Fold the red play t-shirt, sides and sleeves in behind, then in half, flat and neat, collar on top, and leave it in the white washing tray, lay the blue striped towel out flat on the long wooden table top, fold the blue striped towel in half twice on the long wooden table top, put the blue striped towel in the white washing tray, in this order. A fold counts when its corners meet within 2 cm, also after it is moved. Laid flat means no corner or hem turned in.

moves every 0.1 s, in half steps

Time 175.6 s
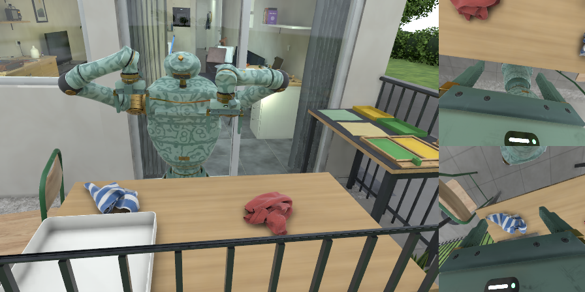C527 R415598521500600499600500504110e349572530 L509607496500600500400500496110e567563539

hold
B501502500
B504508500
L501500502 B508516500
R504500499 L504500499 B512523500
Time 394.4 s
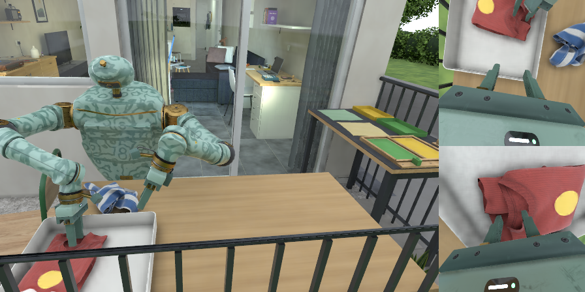C527 R395666408507595471507471405040e327597451 L446633414454588485492513599051e509620474

R500512500
R500510500
R500506500
R500504500
hold
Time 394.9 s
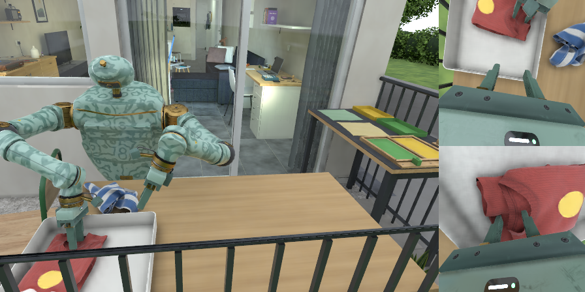C527 R395669408507595471507471405040e327598451 L446633414454588485492513599051e509620474

hold
R500500500500500500495
R500502500
R499504498500500500494
hold
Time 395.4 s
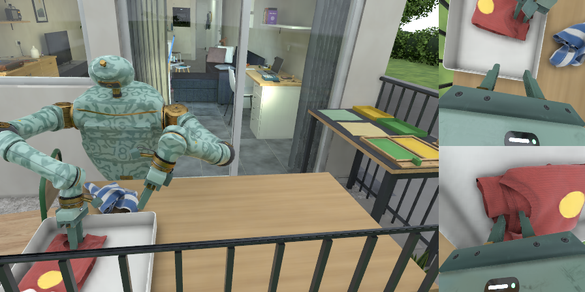C527 R395669407507596471507471405030e327598451 L446633414454588485492513599051e509620474

R500502500501500502493
R500504500
R500502500500500500496
R500502500
R499502498502500499494
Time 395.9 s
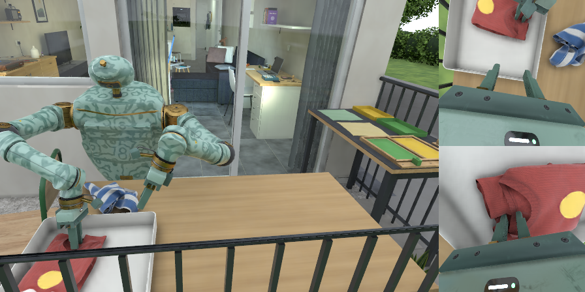C527 R395670407506596472507472404013e328599450 L446633414454588485492513599051e509620474

hold
R500502500500500500496
R500502500500500500500
R500502500503500500497
hold
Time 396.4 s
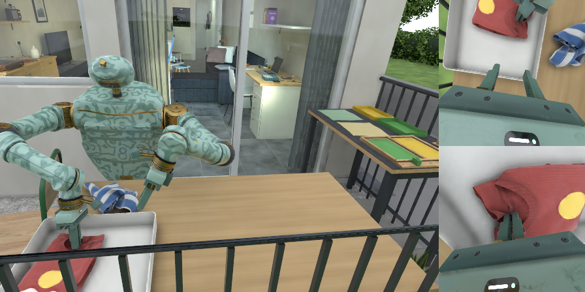C527 R395670407506596474507473404005e328599450 L446633414454588485492513599051e509620474

R500502500
hold
R499502498
R499500498502500499490
hold
hold
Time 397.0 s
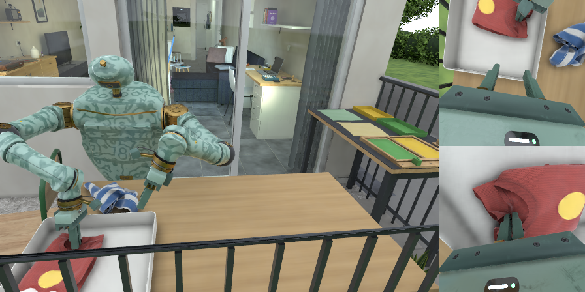C527 R395670406507596474506474404004e328599450 L446633414454588485492513599051e509620474

hold
R498498501
R498492501
R500486503
R501482504
R501482504
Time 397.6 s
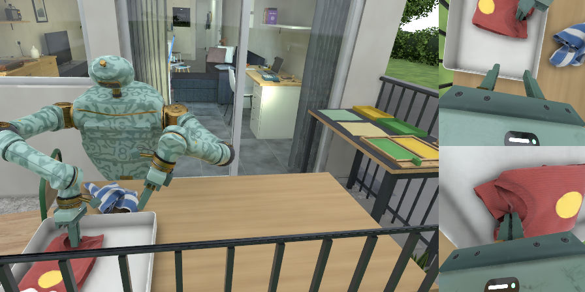C527 R395668407507596474506474404004e328598451 L446633414454588485492513599051e509620474

R500482503
R500484503
R500488503
hold
R500496500
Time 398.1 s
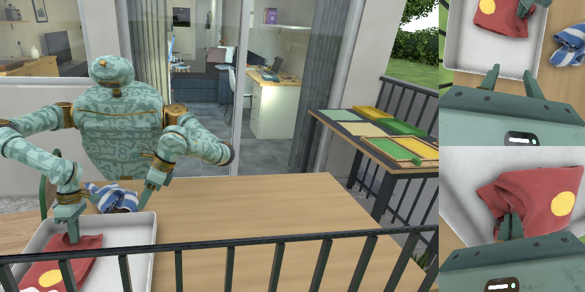C527 R395665407507596474507474404004e328596451 L446633414454588485492513599051e509620474

hold
hold
R500502503498500501500
R500508503496500501500
R500510503494500499500
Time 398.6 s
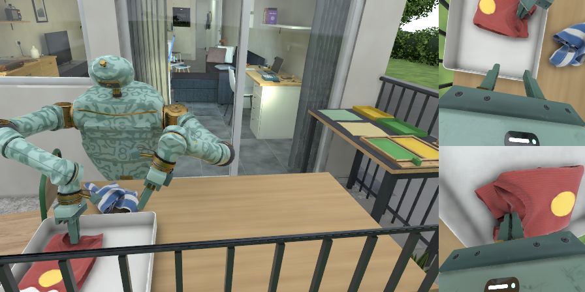C527 R395666407507596473507472404004e328596451 L446633414454588485492513599051e509620474

R498510501496500501510
R500506500497500500504
hold
R499498498500500500506
R499498496500500500512
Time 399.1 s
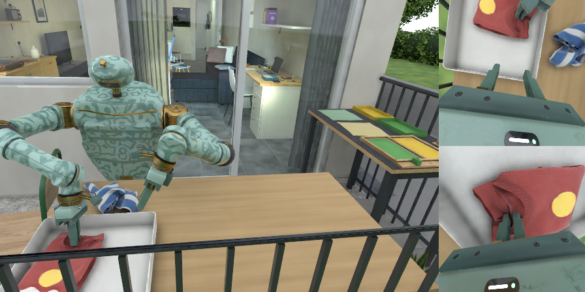C527 R395667407507595471506471405018e327597451 L446633414454588485492513599051e509620474

hold
R500500497500500500506
R500498497
R500498497
hold
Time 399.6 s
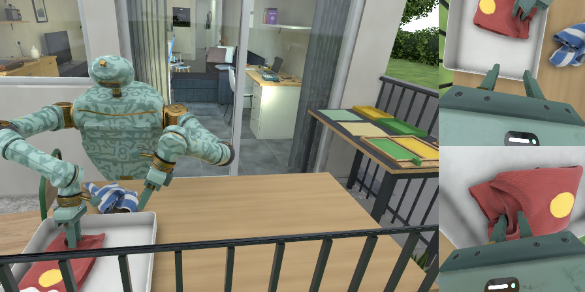C527 R395667406507595471506471405024e328597451 L446633414454588485492513599051e509620474

hold
hold
R500500503500500500496
R498502504500500500492
R495502504
R497502502500500500496
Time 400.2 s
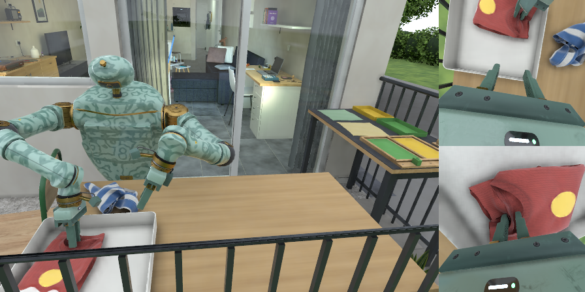C527 R395667406507596471506471405012e328597451 L446633414454588485492513599051e509620474

R498502504
R498502504498500501497
hold
R500500503500500500497
hold
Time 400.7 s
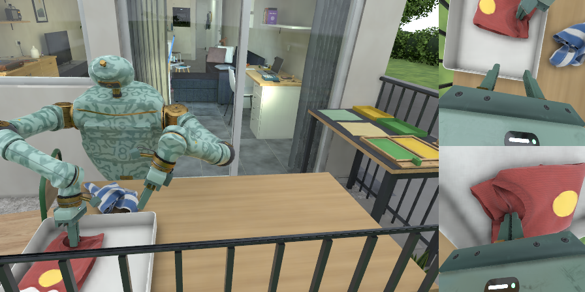C527 R395668406506595471506471405003e327597451 L446633414454588485492513599051e509620474

R498500504
hold
hold
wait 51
R500496503
R501490504
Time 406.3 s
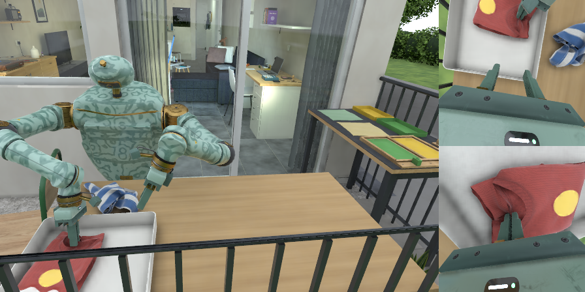C527 R394668407506595471506471405003e327597451 L446633414454588485492513599051e509620474

R501486504503500500500
R499486506
R499484506503500500500
R499484506503500500500
R501486504503500500500
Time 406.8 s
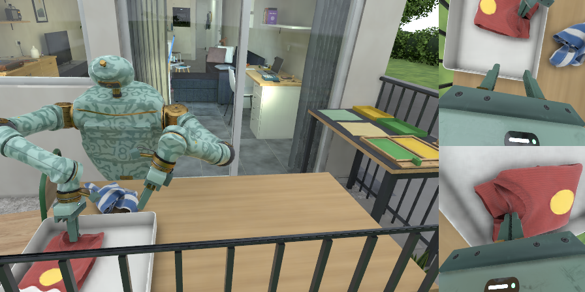C527 R394664408506596473507473404003e327595451 L446633414454588485492513599051e509620474

R501490504
R500494503502500499500
hold
hold
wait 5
R501504502500500503500
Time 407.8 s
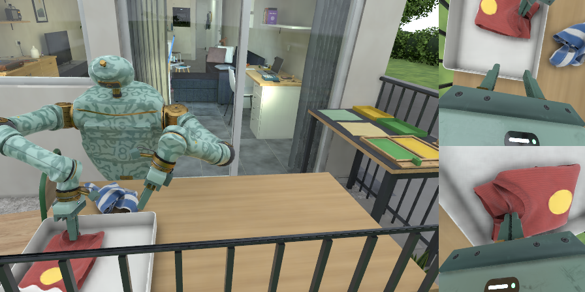C527 R394663408506596474507474404003e326595451 L446633414454588485492513599051e509620474

R500508500498500504500
R502512499498500504500
R502512499498500507500
R501510502
R501506502498502504506
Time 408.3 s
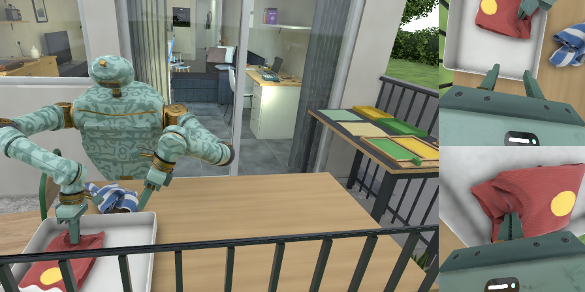C527 R395666408502596473508473404003e330595451 L446633414454588485492513599051e509620474

R500504500
hold
R500498500500500500497
hold
hold
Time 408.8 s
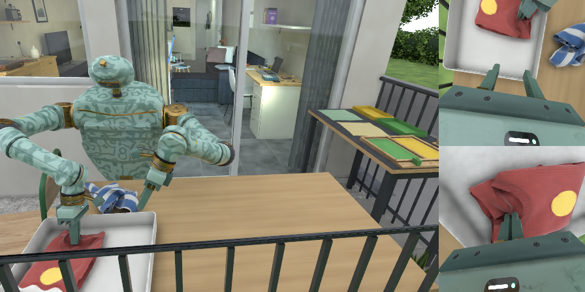C527 R395667408501596472507472404003e330595451 L446633414454588485492513599051e509620474

R498498501500500500506
hold
R500498500500500500508
hold
R500498500500500500508
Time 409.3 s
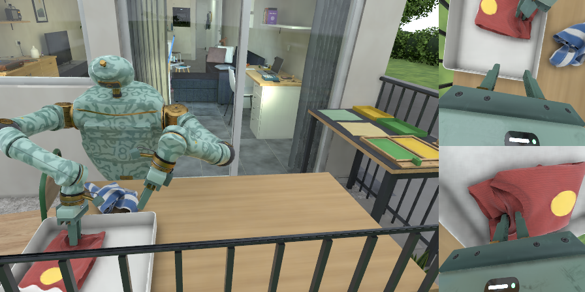C527 R395667408501596473507473404016e330595451 L446633414454588485492513599051e509620474

R499498498
hold
R497500500
R496500501
R491500502
